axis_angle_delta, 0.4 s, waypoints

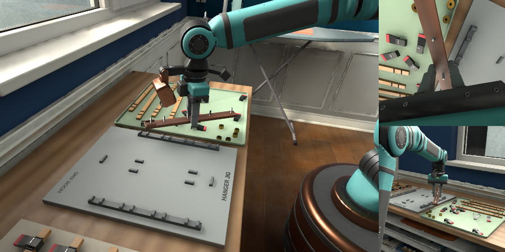R 787 131 86, 0 0 -100, -43 90 0, 27. Base. Camera 738 764 467, 7 -83 -55, -99 -12 4

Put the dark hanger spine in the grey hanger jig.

position: 5.9 13.6 -1.0; rotation: 0.01 0.01 -1.00 25.9; gripper: 0.0
